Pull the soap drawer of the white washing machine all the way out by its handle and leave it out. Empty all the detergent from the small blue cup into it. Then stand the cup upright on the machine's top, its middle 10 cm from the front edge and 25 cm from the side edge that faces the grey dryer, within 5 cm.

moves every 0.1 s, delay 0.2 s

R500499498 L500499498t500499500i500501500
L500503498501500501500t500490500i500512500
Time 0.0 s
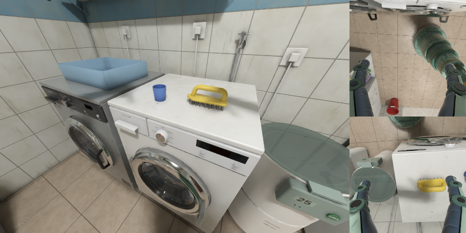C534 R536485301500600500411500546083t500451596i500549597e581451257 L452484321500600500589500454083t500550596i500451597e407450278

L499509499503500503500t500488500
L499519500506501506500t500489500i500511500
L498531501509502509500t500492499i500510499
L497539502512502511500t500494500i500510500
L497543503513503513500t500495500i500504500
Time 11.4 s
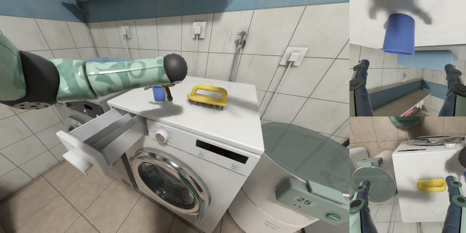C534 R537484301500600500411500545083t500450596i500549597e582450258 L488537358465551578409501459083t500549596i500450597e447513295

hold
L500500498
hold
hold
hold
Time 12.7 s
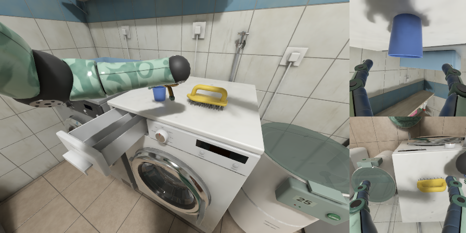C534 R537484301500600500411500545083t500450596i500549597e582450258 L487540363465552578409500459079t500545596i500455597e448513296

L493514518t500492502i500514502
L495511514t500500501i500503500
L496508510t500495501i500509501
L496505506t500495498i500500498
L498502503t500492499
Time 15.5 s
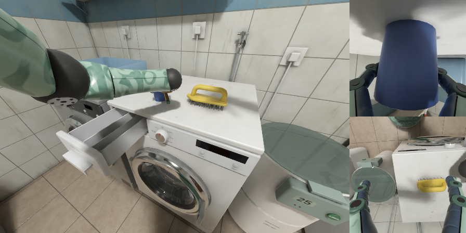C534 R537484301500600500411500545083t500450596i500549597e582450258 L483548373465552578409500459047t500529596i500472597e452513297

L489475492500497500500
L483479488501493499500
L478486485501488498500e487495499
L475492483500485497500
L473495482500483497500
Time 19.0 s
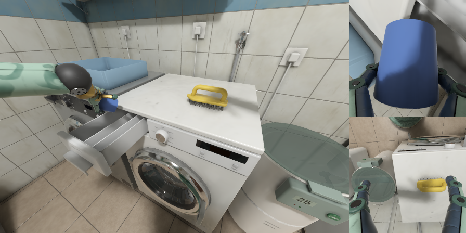C534 R536485301500600500411500546083t500450596i500549597e581452257 L437550345485569571493571430047t500529596i500472597e407505264

L498500497509500487500
L498501497508500486500
L498500497508500486500
L497499497509500486500
L496499496509500486500
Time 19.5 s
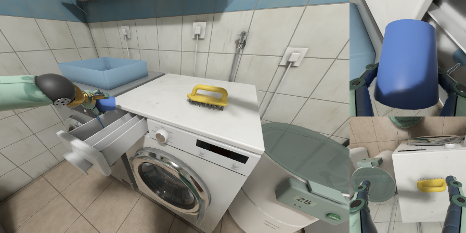C534 R537484301500600500411500545083t500450596i500549597e582450258 L436550344501559581514580441047t500529596i500472597e409507253

L497500496509500486500
L497500497509500486500
L497499497509500486500
L497499496509500485500
L496498496509500485500
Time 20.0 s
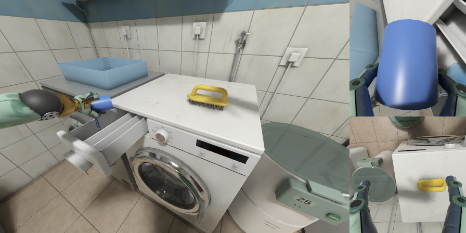C534 R537484301500600500411500545083t500450596i500549597e582450258 L434550343514543589536582455047t500529596i500472597e413513245

L496498496510500485500
L496499496510500485500
L496499496509500485500
L497498497508501487500
L498498498506501491500
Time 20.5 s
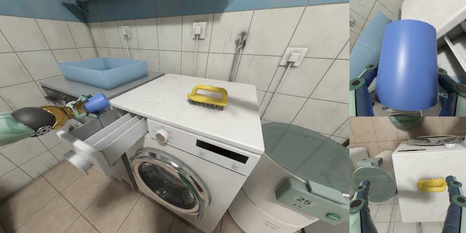C534 R537484301500600500411500545083t500450596i500549597e582450258 L432549341524521595558575469047t500529596i500472597e416517242

L499499498503500495500
hold
L500499498501500499500
hold
L501499499
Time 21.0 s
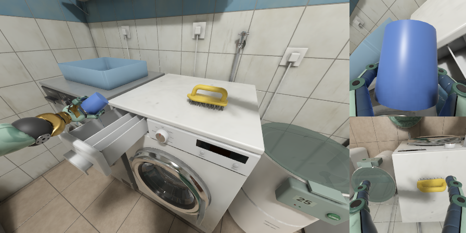C534 R537484301500600500411500545083t500450596i500549597e582450258 L431549341526511596567570474047t500529596i500472597e417518242

hold
hold
hold
hold
hold
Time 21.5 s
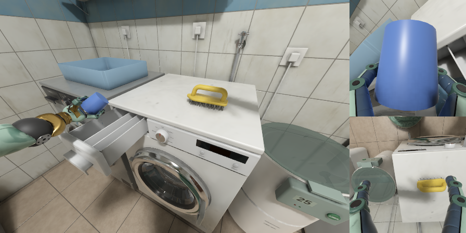C534 R537484301500600500411500545083t500450596i500549597e582450258 L431549341526510596567570474047t500529596i500472597e417518242

hold
hold
hold
hold
hold
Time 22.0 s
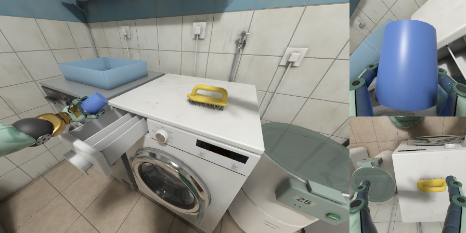C534 R537484301500600500411500545083t500450596i500549597e582450258 L431549341526510596567570474047t500529596i500472597e417518242

hold
hold
hold
hold
hold
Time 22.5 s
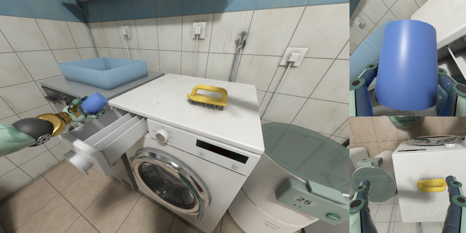C534 R537484301500600500411500545083t500450596i500549597e582450258 L431549341526510596567570474047t500529596i500472597e417518242

hold
hold
hold
L500499499499500501500
L501498499498500503500
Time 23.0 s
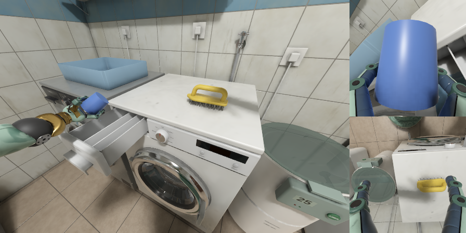C534 R537484301500600500411500545083t500450596i500549597e582450258 L431549341526510596567570474047t500529596i500472597e417518242

L502497500496499506500
L504496501493499511500
L505495501491500514500
L505496501491500516500
L505496502491499516500
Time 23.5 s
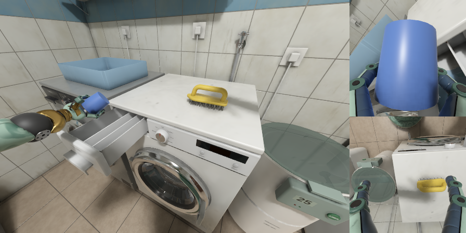C534 R537484301500600500411500545083t500450596i500549597e582450258 L432548342523521595559575469047t500529596i500472597e415515242

L505495502491499516500
L506495502492500516500
L508494502493502516500
L509493502495504516500
L510493502497505517500e493488516
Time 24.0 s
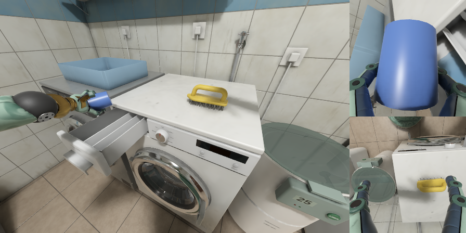C534 R537484301500600500411500545083t500450596i500549597e582450258 L435547343513542590535583456047t500529596i500472597e412511246

L511493503498506517500e493488517
L513492503499507517500
L513492503499508517500
L512491503499508517500
L512492503499508517500
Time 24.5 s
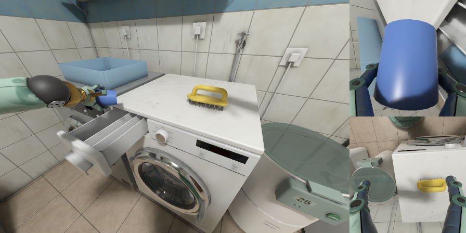C534 R536485301500600500411500546083t500450596i500549597e581452258 L440545346509550586502586449047t500529596i500472597e407507256

L513492503499508517500
L513492504499508517500
L512492503499508516500
L512492503499508516500
L514493503499507517500
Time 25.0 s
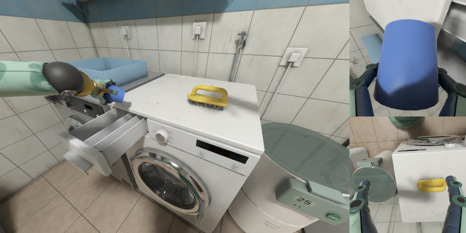C534 R536485301500600500411500546083t500450596i500549597e581452257 L447541349505554584467580450047t500529596i500472597e406500267

L516494504500507517500
L519496505500508517500
L521498506499508517500
L523500506499508517500
L525502506499508517500
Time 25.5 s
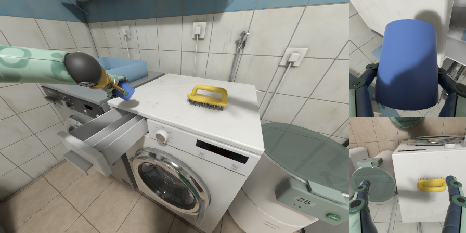C534 R536485301500600500411500546083t500450596i500549597e581451257 L455539352499556583437564456047t500529596i500472597e410499277

L528503507499508517500
L530504508499508516500
L530505508499508516500
L530505508500508517500
L530504508500508517500
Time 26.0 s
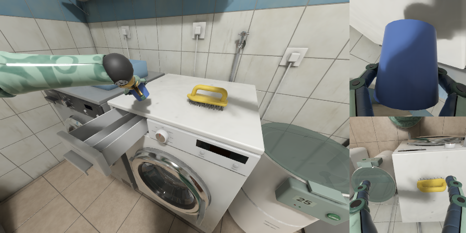C534 R536485301500600500411500546083t500450596i500549597e581451257 L471541357493557582413537468047t500529596i500472597e423510285

L530504508499507517500
L528505508499507516500
L525506507499507514500
L520507505500505511500
L514509503500504508500
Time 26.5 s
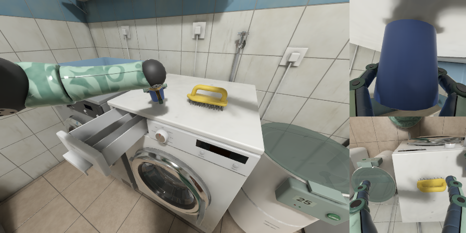C534 R536485301500600500411500546083t500450596i500549597e581451257 L485544361488555583403510479047t500529596i500472597e439516292

L508510500
L503510499500501501500
L501507499
L500504499
hold
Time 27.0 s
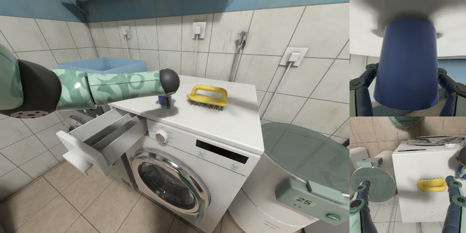C534 R536485301500600500411500546083t500450596i500549597e581451257 L490550363487554583401500484047t500529596i500472597e444517292

hold
hold
hold
hold
hold
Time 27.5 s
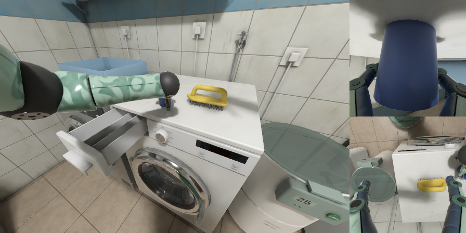C534 R536485301500600500411500546083t500450596i500549597e581451257 L490550363487554583401501484047t500529596i500472597e444518292

hold
hold
hold
Lt500488499i500521496
Lt500495500i500509499
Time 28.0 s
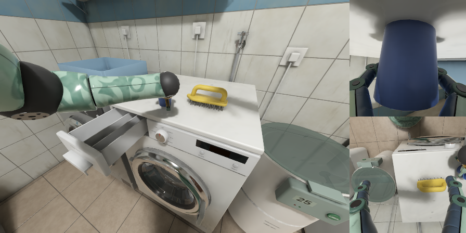C534 R536485301500600500411500546083t500450596i500549597e581451257 L490550363487554583401501484047t500529596i500472597e444518292

Lt500501500i500499500
Lt500503500i500497500
Lt500504500i500496500
Lt500507500i500492500
Li500494500
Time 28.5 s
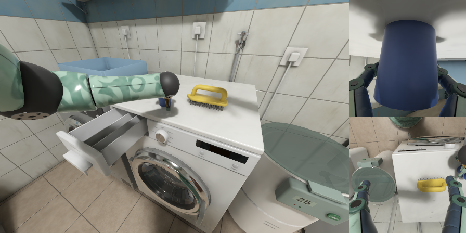C534 R536485301500600500411500546083t500450596i500549597e581451257 L490550363487554583401501484052t500532596i500469597e444518292

Lt500503500
hold
hold
Lt500502500i500498500
L500497496t500510500i500490500
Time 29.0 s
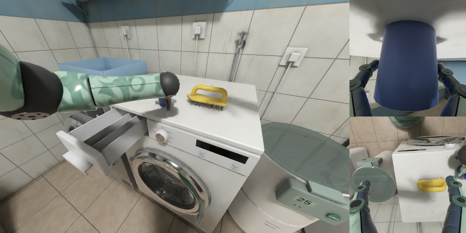C534 R536485301500600500411500546083t500450596i500549597e581451257 L490550363487554583401501484063t500537596i500463597e444518292

L501494492i500490500
L502489486
L503483480
L505475475
L505469472
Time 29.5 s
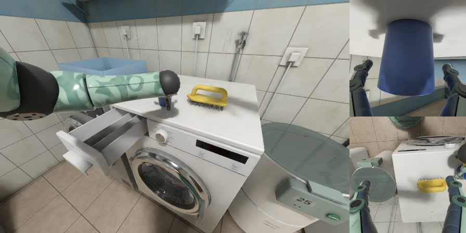C534 R536485301500600500411500546083t500450596i500549597e581451257 L491547359487554583401501484083t500547596i500453597e441517291

L505466471
L505464471
L504470477
L502480485500499501500
L501489492
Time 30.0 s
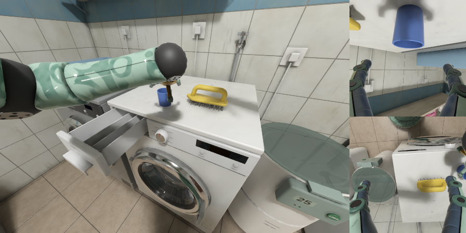C534 R536485301500600500411500546083t500450596i500549597e581451257 L493530345487554583401501484083t500547596i500453597e439516291

hold
hold
hold
hold
hold
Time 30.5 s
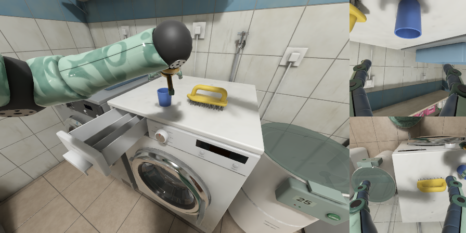C534 R536485301500600500411500546083t500450596i500549597e581451257 L494527342486554583401500483083t500547596i500453597e440516292

hold
hold
hold
hold
hold
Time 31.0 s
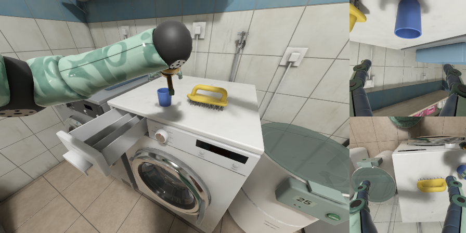C534 R536485301500600500411500546083t500450596i500549597e581451257 L494527342486554583401500483083t500547596i500453597e440516292

hold
hold
hold
hold
hold
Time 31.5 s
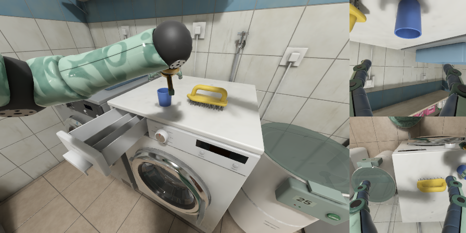C534 R536485301500600500411500546083t500450596i500549597e581451257 L494527342486554583401500483083t500547596i500453597e440516292

hold
hold
hold
hold
hold
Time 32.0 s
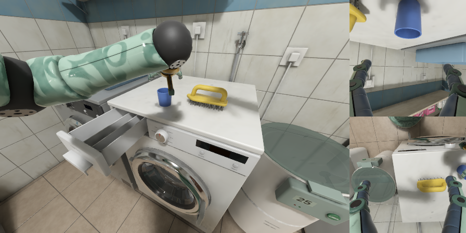C534 R536485301500600500411500546083t500450596i500549597e581451257 L494527342486554583401500483083t500547596i500453597e440516292

done
